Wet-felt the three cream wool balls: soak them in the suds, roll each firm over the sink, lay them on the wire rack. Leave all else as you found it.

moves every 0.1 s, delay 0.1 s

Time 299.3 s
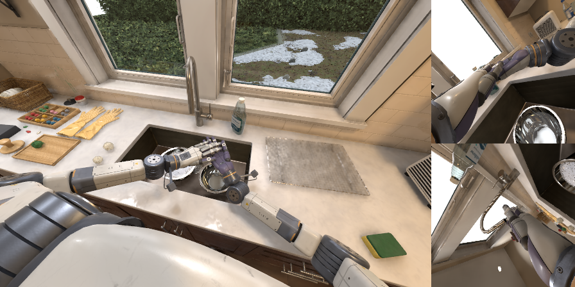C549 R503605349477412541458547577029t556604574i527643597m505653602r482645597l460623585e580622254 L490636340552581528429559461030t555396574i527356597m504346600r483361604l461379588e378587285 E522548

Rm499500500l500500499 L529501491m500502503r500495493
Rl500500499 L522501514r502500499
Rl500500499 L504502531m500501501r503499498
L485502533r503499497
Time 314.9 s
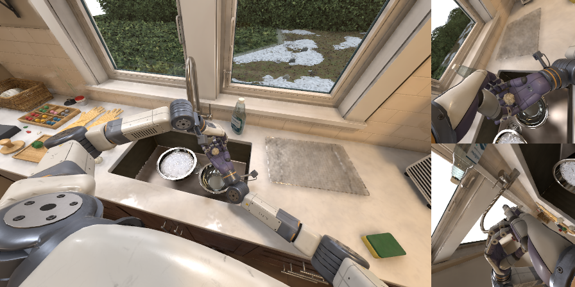C549 R503605349477412541458547577029t556604574i527643597m504653602r482644598l460621588e580622254 L500615345500600500412500452042t515481624i521424625m504424625r487425622l472422609e398580317 E522548

L500510500t500494500i500507500m500507500r500507500l500506500
L500511500t500499500i500501500m500501500r500504500
L500508500t500494499i500503500m500502500r500504500l500504500
Lt500496500i500505500m500505500r500505500l500505500
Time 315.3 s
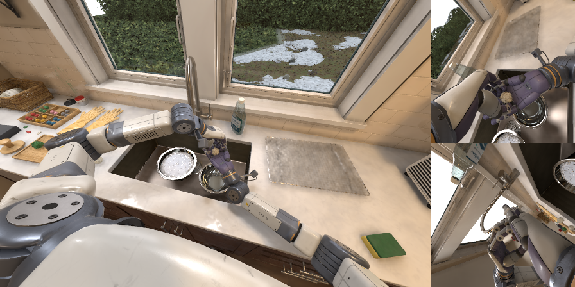C549 R503605349477412541458547577029t556604574i527643597m504653602r482644598l460621588e580622254 L500618346500600500412500452035t515478624i521428625m504427625r487430622l472428609e398581317 E522548

Li500505500m500505500l500505500
Lt500497500i500505500m500505500
Lt500499500i500501500m500501500r500503500l500503500
Lt500494498i500503499m500502499r500503500l500503500
